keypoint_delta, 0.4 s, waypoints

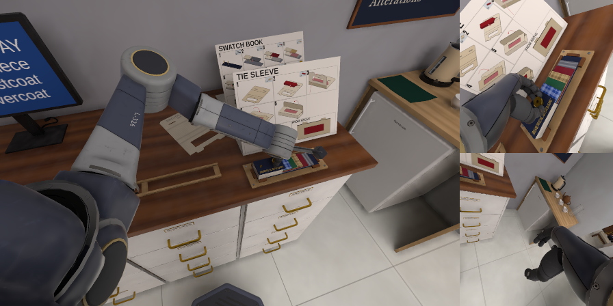R 499 362 -36, 0 100 0, 51 0 86, 63, tips 15 8 124, 24 85 125, 6 86 125, -10 40 66, -21 39 60. L 158 539 415, 0 100 0, -27 0 -96, 17, tips 16 -31 124, 24 -63 125, 6 -63 125, -9 -40 57, -21 -40 52. Base. Head 21 50. Camera 601, 0 77 64, 100 0 0

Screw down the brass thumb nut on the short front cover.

R500500500504500503498500497t500500500i500500500m500500500r500501499l500500500 L499500500493499519507500480t500496499i500502500m500502500r500499499l500500500 B500500500 E500500
